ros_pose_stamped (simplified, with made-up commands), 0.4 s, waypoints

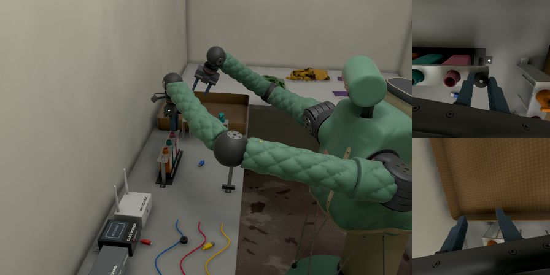R 504 -673 206, 30 -30 -91, -87 32 -39, 52. L 670 -463 135, 0 0 -100, -56 -83 0, 24. Camera 916 1032 948, -22 -84 -50, -97 25 0
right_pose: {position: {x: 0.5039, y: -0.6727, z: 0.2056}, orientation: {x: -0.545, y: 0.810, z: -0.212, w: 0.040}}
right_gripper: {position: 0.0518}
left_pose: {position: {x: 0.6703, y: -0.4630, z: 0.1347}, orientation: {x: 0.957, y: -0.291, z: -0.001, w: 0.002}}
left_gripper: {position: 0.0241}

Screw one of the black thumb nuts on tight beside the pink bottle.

right_pose: {position: {x: 0.5042, y: -0.6731, z: 0.2052}, orientation: {x: -0.546, y: 0.811, z: -0.207, w: 0.039}}
left_pose: {position: {x: 0.6712, y: -0.4623, z: 0.1332}, orientation: {x: 0.972, y: -0.234, z: -0.002, w: 0.001}}
left_gripper: {position: 0.0351}
